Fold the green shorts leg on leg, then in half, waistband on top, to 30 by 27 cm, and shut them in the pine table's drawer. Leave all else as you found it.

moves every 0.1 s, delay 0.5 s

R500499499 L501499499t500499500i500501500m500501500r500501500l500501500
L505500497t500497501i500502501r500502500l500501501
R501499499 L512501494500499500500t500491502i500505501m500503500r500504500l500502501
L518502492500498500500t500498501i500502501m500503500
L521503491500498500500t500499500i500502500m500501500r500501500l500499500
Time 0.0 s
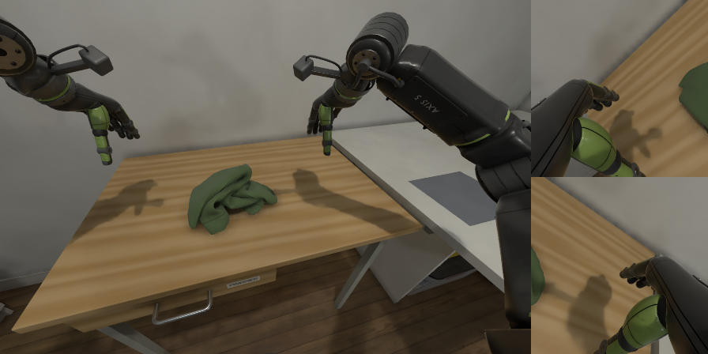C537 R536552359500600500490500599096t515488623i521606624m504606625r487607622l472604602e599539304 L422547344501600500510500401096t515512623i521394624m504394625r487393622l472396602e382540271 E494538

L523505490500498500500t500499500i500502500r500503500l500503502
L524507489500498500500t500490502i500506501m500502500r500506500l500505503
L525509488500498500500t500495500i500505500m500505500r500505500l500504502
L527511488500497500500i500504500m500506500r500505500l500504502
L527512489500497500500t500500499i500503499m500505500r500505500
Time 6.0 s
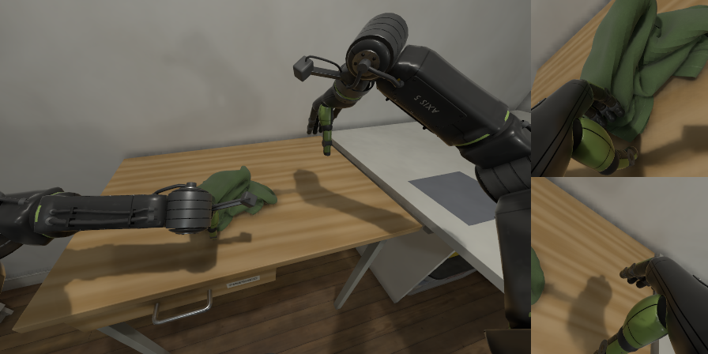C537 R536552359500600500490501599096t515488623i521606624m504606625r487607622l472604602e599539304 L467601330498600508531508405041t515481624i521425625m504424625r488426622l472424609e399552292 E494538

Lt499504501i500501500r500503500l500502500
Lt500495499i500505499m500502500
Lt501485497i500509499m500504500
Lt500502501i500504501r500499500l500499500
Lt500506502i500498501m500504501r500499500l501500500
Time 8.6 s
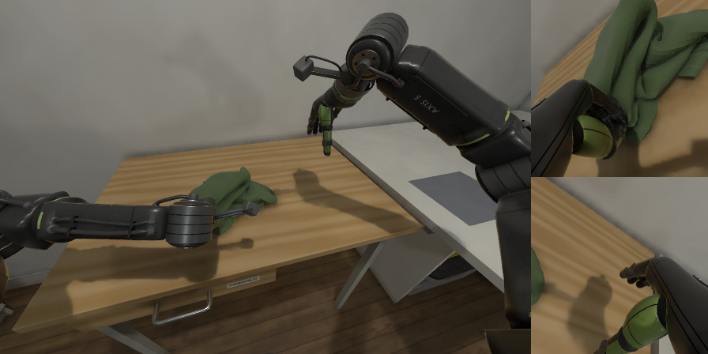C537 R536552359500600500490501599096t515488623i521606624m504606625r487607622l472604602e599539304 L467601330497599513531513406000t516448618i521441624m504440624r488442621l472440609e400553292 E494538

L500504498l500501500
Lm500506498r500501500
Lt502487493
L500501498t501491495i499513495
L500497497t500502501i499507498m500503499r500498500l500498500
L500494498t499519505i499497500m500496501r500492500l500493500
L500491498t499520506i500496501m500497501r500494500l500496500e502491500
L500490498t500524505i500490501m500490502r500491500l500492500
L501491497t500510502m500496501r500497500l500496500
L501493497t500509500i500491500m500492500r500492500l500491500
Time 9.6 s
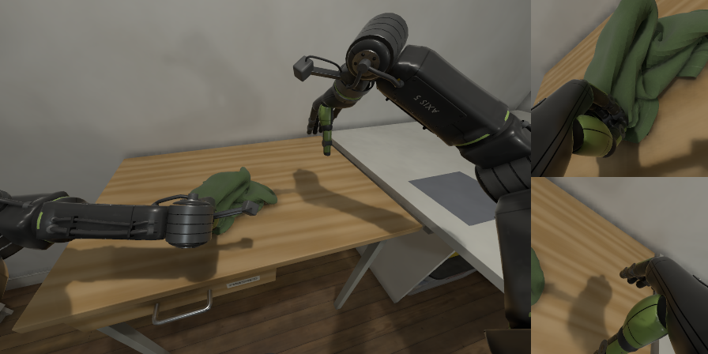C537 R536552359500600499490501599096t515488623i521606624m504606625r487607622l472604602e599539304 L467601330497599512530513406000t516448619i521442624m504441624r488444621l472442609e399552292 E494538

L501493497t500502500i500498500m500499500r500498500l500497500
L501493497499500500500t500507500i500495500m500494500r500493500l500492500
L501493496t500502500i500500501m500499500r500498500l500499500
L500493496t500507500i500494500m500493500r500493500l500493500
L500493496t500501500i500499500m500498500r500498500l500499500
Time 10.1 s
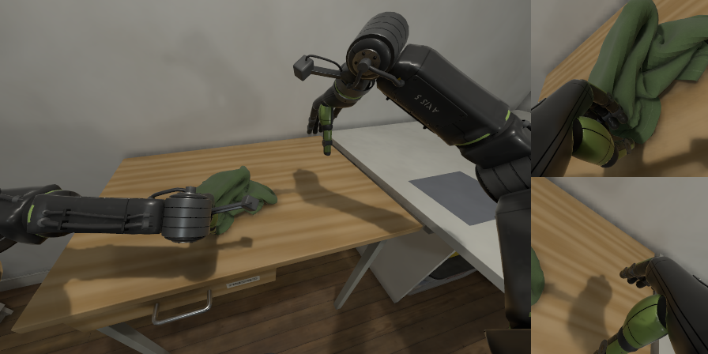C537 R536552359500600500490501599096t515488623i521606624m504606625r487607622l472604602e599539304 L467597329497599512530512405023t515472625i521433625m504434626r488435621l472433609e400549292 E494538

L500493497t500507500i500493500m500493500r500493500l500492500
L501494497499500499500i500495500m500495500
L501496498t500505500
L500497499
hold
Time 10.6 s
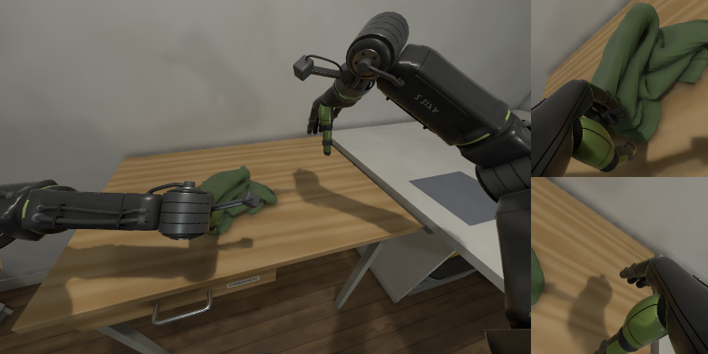C537 R536552359500600499490501599096t515488623i521606624m504606625r487607622l472604602e599539304 L468594327497599511530511405036t515479625i521427626m504428626r487427621l472425610e400547292 E494538

hold
L500500499501499500500l501501500
L501503500503495501500e508494505
L502507500504492502500i500501500e513488508
L502508501505491503500e519488510
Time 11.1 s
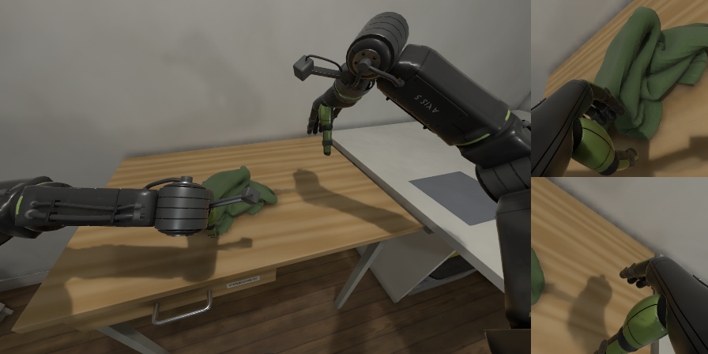C537 R536552359500600499490501599096t515488623i521606624m504606625r487607622l472604602e599539304 L468592326497599510530510405047t515484625i521422626m504422626r487422621l472419610e400547292 E494538

L501509501506490503500t500499500m500501500r500501500e520487510
L501509501506490503500e522487510
L502508501505490503500e522489510
L501507501503494501500e516493506
L500506500l500501500e507494502
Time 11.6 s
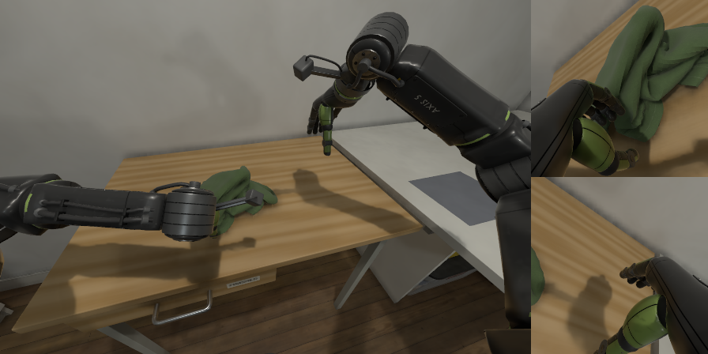C537 R536552359500600499490501599096t515488623i521606624m504606625r487607622l472604602e599539304 L468594327495599514538515409048t515485625i521422626m504422626r487422621l473420610e405543295 E494538

L499505500e504494500
L499505500e504495500
L500505500500500500500e504496501
L500505499i500501500e504496501
Le503497500
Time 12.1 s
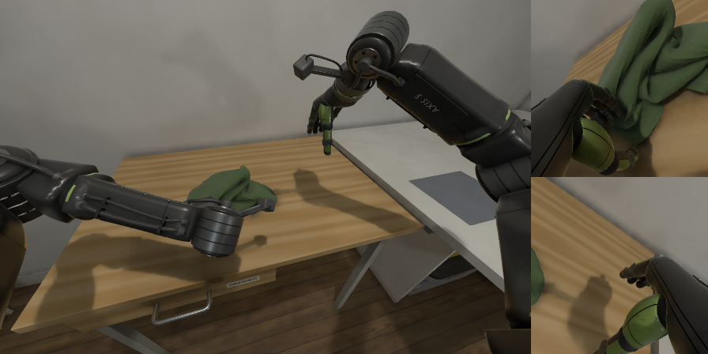C537 R536552359500600499490501599096t515488623i521606624m504606625r487607622l472604602e599539304 L469598328488597521550524417046t515484625i521423626m504423626r488422621l473420610e413538298 E494538

L498505500
hold
Li500501499
Lt502501500m500501499
L498504500498500499500
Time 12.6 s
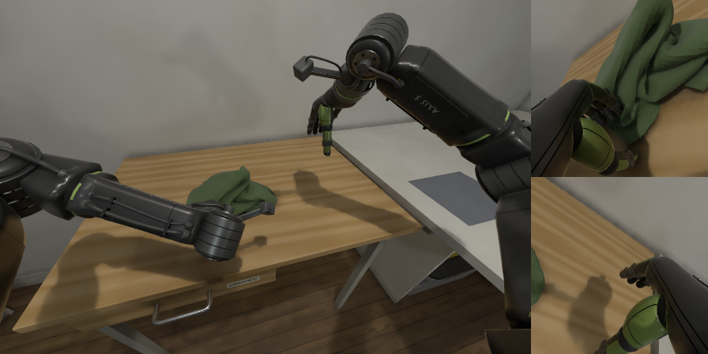C537 R536552359500600500490500599096t515488623i521606624m504606625r487607622l472604602e599539304 L469600329488597521550524417045t514482624i521423626m504423626r488422621l473421610e415535299 E494538

L498503501495500498500
L498503501494500497500
L498502501495500497500i500499501m500499501r500504500l500504500
Lt501493499i500502500m500501500r500505500l500505500
L499501500t501484498i500507500m500503500
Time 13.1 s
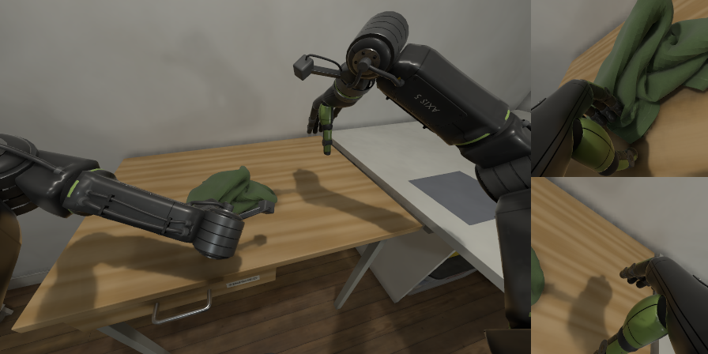C537 R536552359500600500490500599096t515488623i521606624m504606625r487607622l472604602e599539304 L469600329489597520550522416045t514483624i521423625m504423625r488422621l473421610e414534298 E494538

L499501500t501475495i500512498m500507499r500503500l500502500
L499501500501500501500t499500501i500503501m500504501r500503500l500502500
L499501500t499507502i500502501m500504501
L500501500501501501500t500500501i500504500m500501500r500504500l500505500
L499501500502501501500t501481495i500510498m500505499r500504500
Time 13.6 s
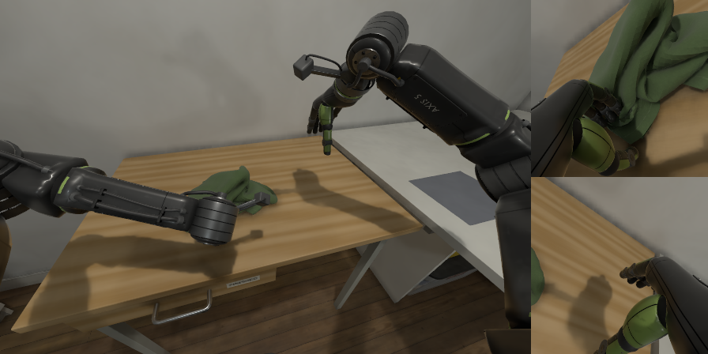C537 R536552359500600499490501599096t515488623i521606624m504606625r487607622l472604602e599539304 L469601329493599513551515415041t516480624i521424625m504424625r488426621l473425610e412535297 E494538

L499501499502500501500t503471490i500515496m500507498r500504500l500504500
L499501499502500501500t502476490i500515496m500508498r500503500l500503500
L500501499502500502500t502485494i500512497m500507498r500504500l500504500
L500501500502500502500m500506499r500504500l500504500
L499501500502500501500t501488495i499512496l500504500
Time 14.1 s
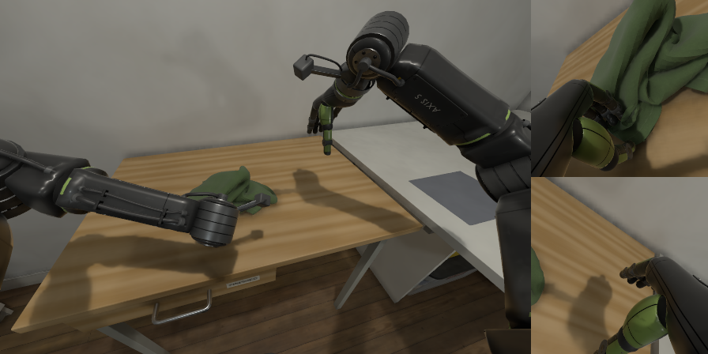C537 R536552359500600500490500599096t515488623i521606624m504606625r487607622l472604602e599539304 L468601330491598516550519416021t516467623i521432625m504430625r488432621l473430610e412535297 E494538

L498501500502501501500t501487494i499513496m500505499r500503500l500504500
L498502500i499514496m501505499r500503500
L499502500500500500500t501486494
L499502501t502485493i500515495m500505498r500502500l500502500
L498502501i500515495m500505498r500502500
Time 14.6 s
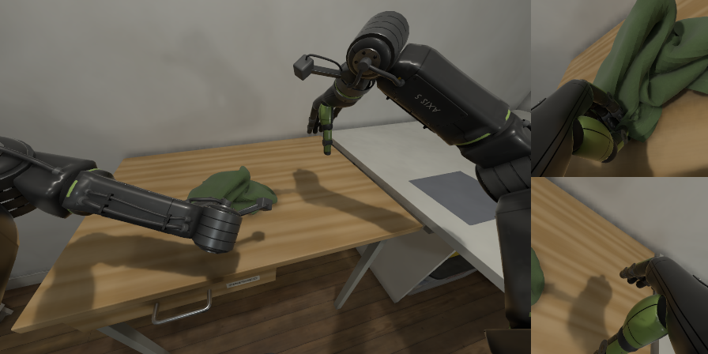C537 R536552359500600500490501599096t515488623i521606624m504606625r487607622l472604602e599539304 L468601330488597520550523417001t517453619i521437624m504438624r488437621l472435610e414535298 E494538

Lt502484492i500516494m500506498r500502500l500502500
L498502501
hold
Lr500501500
hold
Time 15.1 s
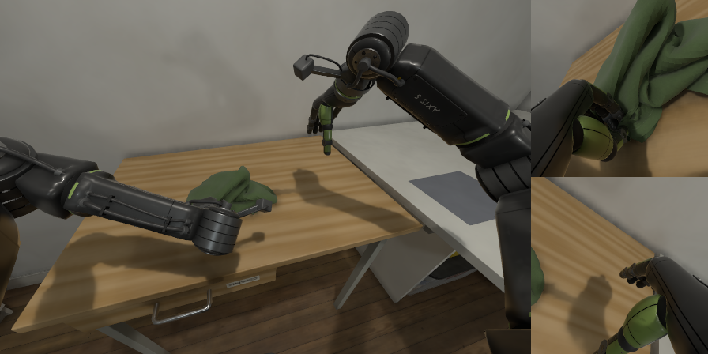C537 R536552359500600500490500599096t515488623i521606624m504606625r487607622l472604602e599539304 L467601331488597521550525417000t517453620i521437625m504439624r487441621l472439610e414535298 E494538

Ll500501500
Li498516494
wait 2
L498498500499501500500
L498494499
L497490499498502499500
L497487499498503499500t502483492i500517494m500505498
L497485499499503499500
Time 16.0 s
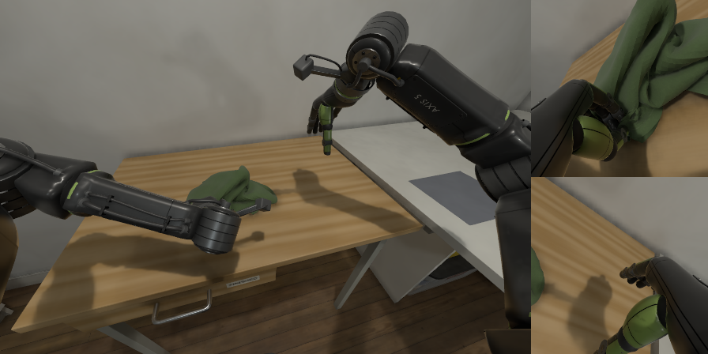C537 R536552359500600499490501599096t515488623i521606624m504606625r487607622l472604602e599539304 L467601332488597522550525417000t517453620i521437625m504440624r487442621l472441610e413535298 E494538

L496484499499503499500m500505498
L495484499498504499500m501506498r500501500e487488489
L493484500499505499500i499518494l500501500
L492484500499506500500
L490485499499506500500t501483491
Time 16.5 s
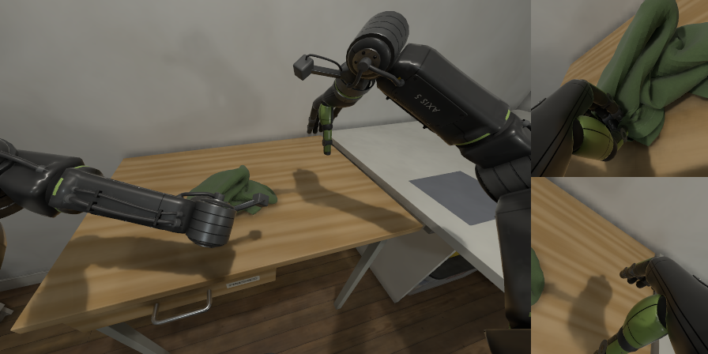C537 R536552359500600499490501599096t515488623i521606624m504606625r487607622l472604602e599539304 L466597331489598519547522415000t517453620i521437625m504440624r487443621l472441610e410532295 E494538

L489485499499505499500i500519493r500501500
L488486499500504499500t501482491m500506498
L488488499500504500500
L489490499499504500500
L490491500499504500500r500501500l500501500
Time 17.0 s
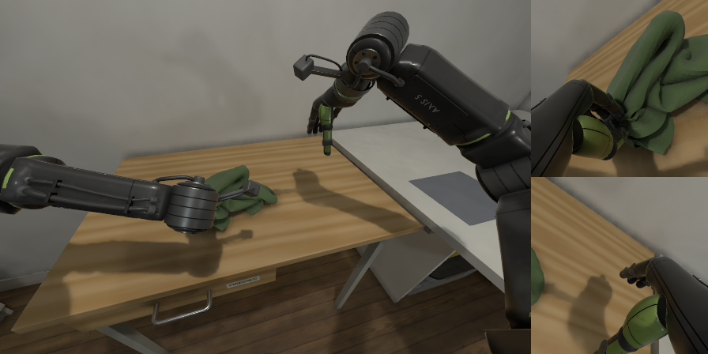C537 R536552359500600500490501599096t515488623i521606624m504606625r487607622l472604602e599539304 L463589332492598518539519410000t517453620i520437626m505441624r487444621l472442610e402528288 E494538

L492493500500503499500
L495495499
L498497499500501500500
hold
L500499499
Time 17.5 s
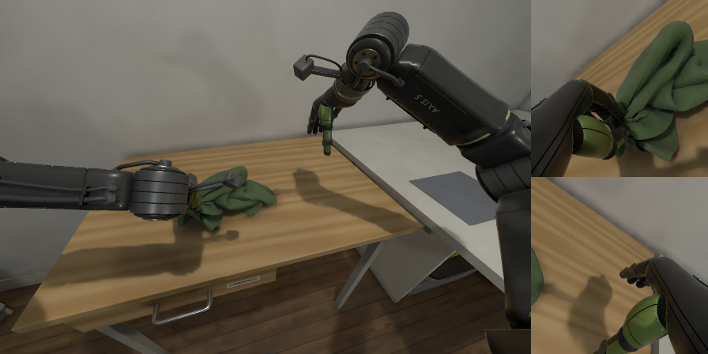C537 R536552359500600499490501599096t515488623i521606624m504606625r487607622l472604602e599539304 L458583332494598517532518407000t518452620i522437626m504442624r487444621l472442610e394527281 E494538

hold
hold
L496497500500501500500
L492495501500502500500
L489492501500503500500
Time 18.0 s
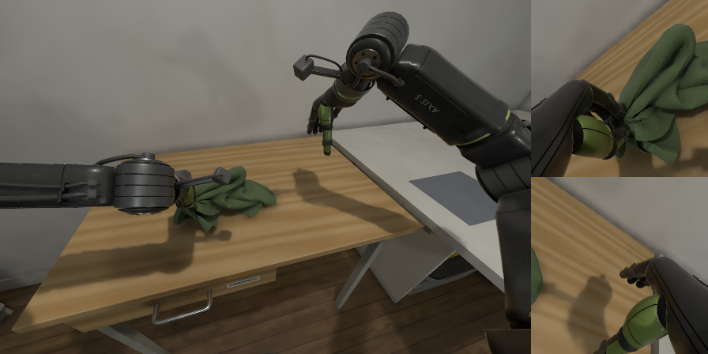C537 R536552359500600499490501599096t515488623i521606624m504606625r487607622l472604602e599539304 L456582332495598517530517406000t518452620i522437626m504442624r488445621l472443610e392528279 E494538

L487491501500504500500
L486491502500504500500
L485490502500505500500i498519493e486501482
L484489502501505500500
L483489503501505500500
L482489503500506500500t500481491m500505498
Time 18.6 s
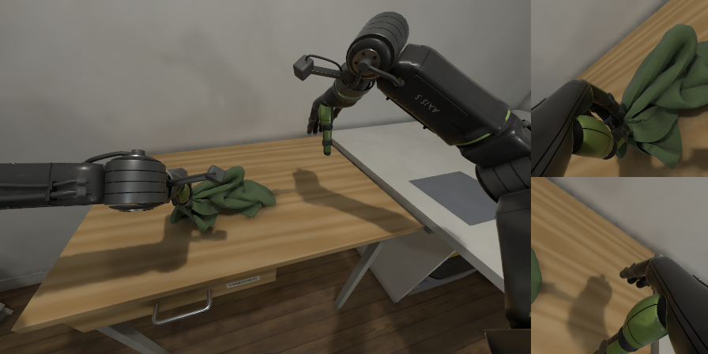C537 R536552359500600499490501599096t515488623i521606624m504606625r487607622l472604602e599539304 L452580332496598517526517405000t518452620i522437626m504442624r488445621l472443610e388529274 E494538

L482489503500506500500
L484489502500505500500
L485489502500505500500t500481490i498521493m500506498r500501500l500501500
L486490502500504500500
L487491502500504500500
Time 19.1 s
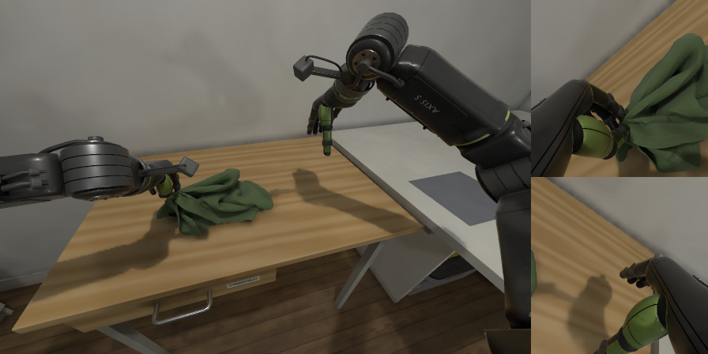C537 R536552359500600500490501599096t515488623i521606624m504606625r487607622l472604602e599539304 L444575334497598517518518403000t518452621i522437626m504443624r488445621l472443610e380531265 E494538

L489492502500504500500t501480489m501506497r500501500l500501500
L491494501501503500500i498522492
L495496500l500501500
hold
hold
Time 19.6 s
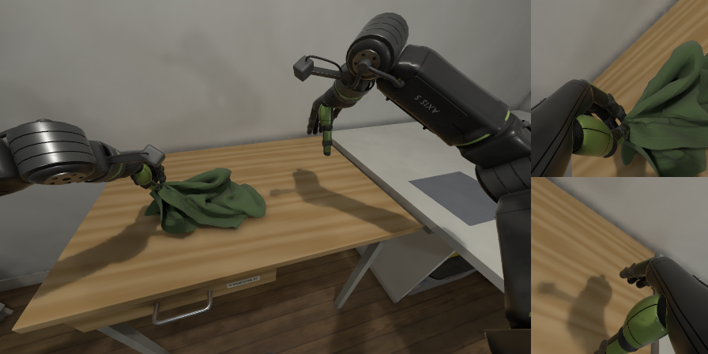C537 R536552359500600499490501599096t515488623i521606624m504606625r487607622l472604602e599539304 L436570336499598517509517402000t518452621i522437626m504444624r488446621l472444610e376533258 E494538

hold
hold
hold
hold
L501499499
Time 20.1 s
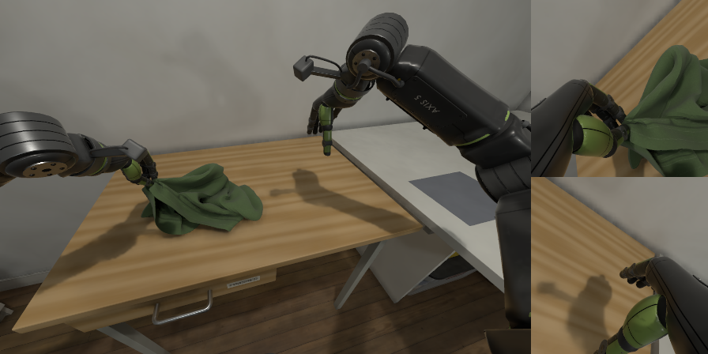C537 R536552359501600499490501599096t515488623i521606624m504606625r487607622l472604602e599539304 L433568337499598518505518402000t518452621i521437627m504444624r488447621l472445610e375535255 E494538

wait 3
R496502496500501500500t500501500i500499500m500499500r500499500l500499500
R491506493501502500500t500505501i500498501r500497500l500498501
R488509491501502500500t500502501i500498501m500497500
R487510489501502500500t500503501i500496501m500495500r500496500l500498501
R486510488501503500500t500506501i500495501m500499500l500498501
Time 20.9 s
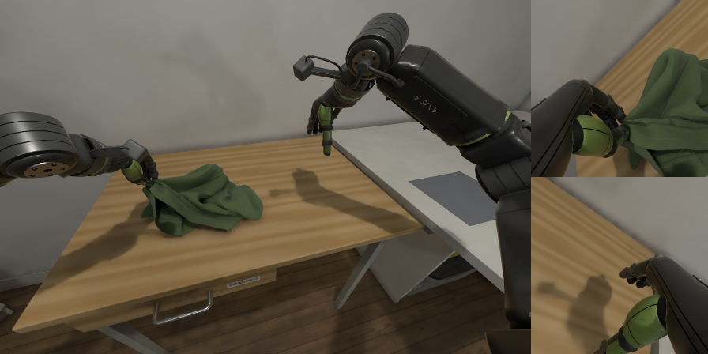C537 R536552359501600499490501599096t515488623i521606624m504606625r487607622l472604602e599539304 L433568337499598518505518402000t518452621i521437627m504444624r488447621l472445610e375535255 E494538

R484511488501503500500t500504500i500498500m500496500r500496500l500499501
R483513488501503500500i500501499m500496500r500497500
R481514487501503500500t500502500i500503498m500495500r500495500l500495502
R480514487501503500500i500504498m500495500l500497501
R479515487501504501500t500505500i500498498m500495500r500495500l500495502
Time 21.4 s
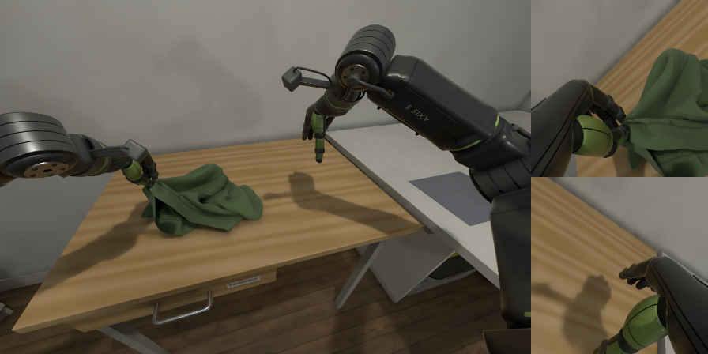C537 R531556355501600501493499600095t515492624i521600626m504602625r488602622l472602604e597540306 L433568337499598518505518402000t518452621i521437627m504444624r488447621l472445610e375535255 E494538

R478516487501504501500m500495500r500496500l500497502e485495506
R477516486501504500500t500507501i500504499m500499500r500499500l500498501e483491506
R477516486501504500500t500504500i500503499m500496500r500496500l501495502e482487505
R476517487501504500500t500505500i500494499m500495500r500495500e480489506
R476516488501504500500t500502499l500496501e476493507
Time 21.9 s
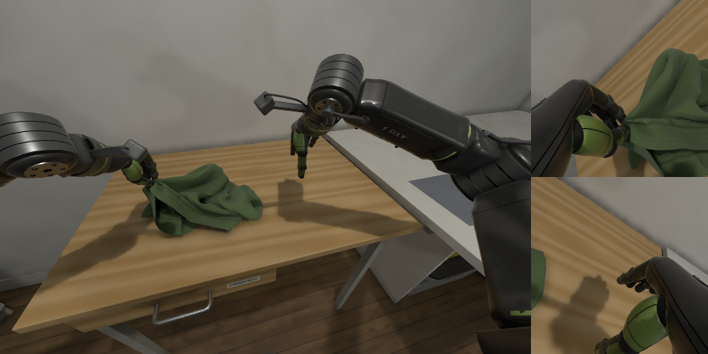C537 R521564349501600503499497600084t515497625i521595627m504597625r488597622l472598605e591542309 L433568337499598518505518402000t518452621i521437627m504444624r488447621l472445610e375535255 E494538

R476516488501504500500t500503500i500491500m500495500r500495500l499496500e474491506
R476516488501504501500t500504500i500495500m500495500r500495500l499498500e473494506
R476516489501504501500t500505500i500495500m500495500r500495500l499501499e472493505
R477516490501504500500i500496500m500495500r500495500l499503498e471493504
R478515491501504500500t500504500i500495500m500495500r500495500l499503498e470491502
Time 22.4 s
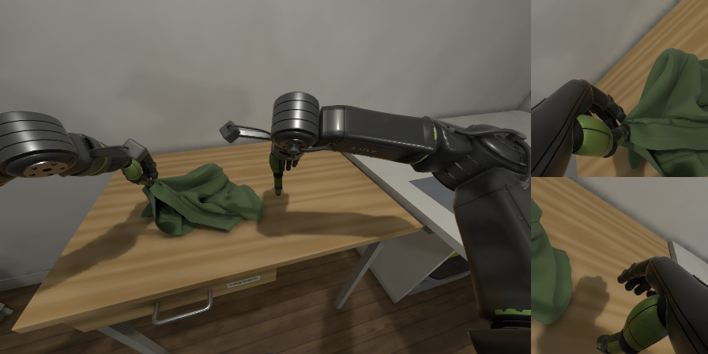C537 R508573342501600505507495600071t515505625i521591626m504590625r488590622l473589609e581536313 L433568337499598518505518402000t518452621i521437627m504444624r488447621l472445610e375535255 E494538

R478514491501504500500t500503500i500498500m500499500l499500498e471494502 L501498499
R479513491501503500500t500512499i500494499m500497499r500497500l499499498
R481513493501503500500t500504500i500498500m500499500
R482512494500503500500t500511499i500493500m500495500r500498500l500499499
R483511494500503500500t500501500i500499500m500499500
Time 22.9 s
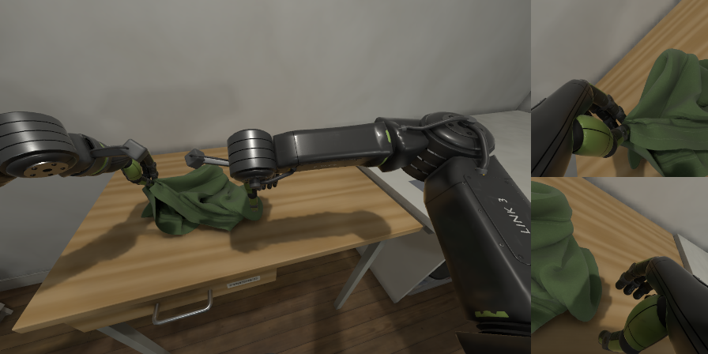C537 R495582337501600507515493599058t515510624i521583625m504583625r488583622l473583611e566532315 L433568337499598518505518402000t518452621i521437627m504444624r488447621l472445610e375535255 E494538

R485509494501503500500t500498500r500498500l500498500
R486508495m500499500
R488507496500502501500
R494504498
R499500499
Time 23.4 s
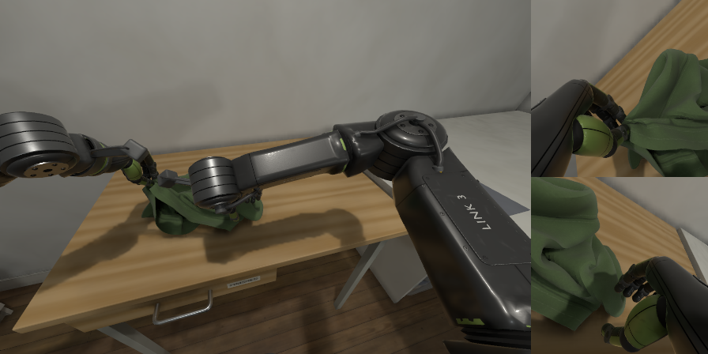C537 R484590333502600508521492598042t515521624i520576625m504578625r488579622l472581609e552534316 L433568337499598518505518402000t518452621i521437627m504444624r488447621l472445610e375535255 E494538

hold
hold
hold
hold
hold
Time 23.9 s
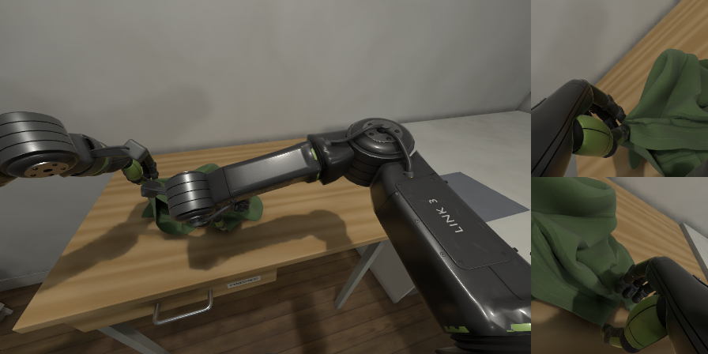C537 R478594332502600508524492597045t515517624i521577625m504577625r488577622l472579609e546536316 L433568337499598518505518402000t518452621i521437627m504444624r488447621l472445610e375535255 E494538

R502498499
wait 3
R500503499t500503500i500499500r500495500l500495500
R500506498t500507500i500497500m500498500
R500508497499500500500t500503500i500499500m500499500
R500508497t500507499i500496500m500497500r500497500l500498500
R500509498t500497500i501500500m500499500r500503500l500503500
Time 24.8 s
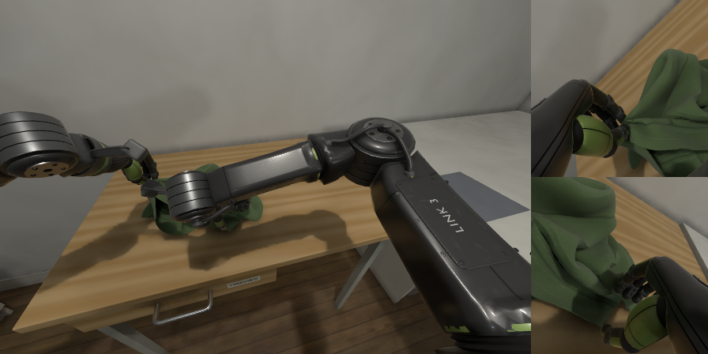C537 R478594332502600508524491597045t515517624i521577625m504577625r488577622l472579609e546536316 L433568337499598518505518402000t518452621i521437627m504444624r488447621l472445610e375535255 E494538

R500508498
R500507499
R500506499
R501506500
R501506500
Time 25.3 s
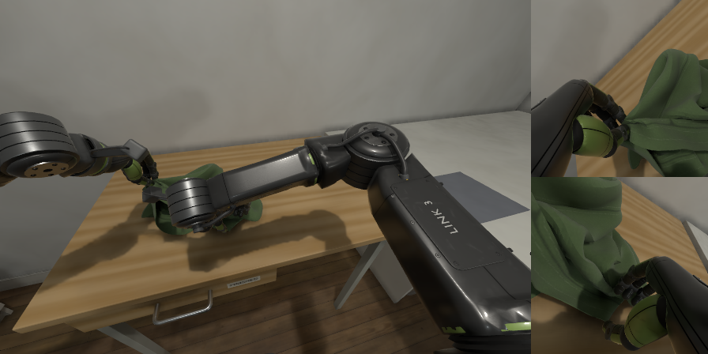C537 R477598331502600507524492597036t515523624i521574625m504574625r488572622l472575609e545538316 L433568337499598518505518402000t518452621i521437627m504444624r488447621l472445610e375535255 E494538

R501504499
R501501499499500500500m499501501
Ri499500501
hold
hold
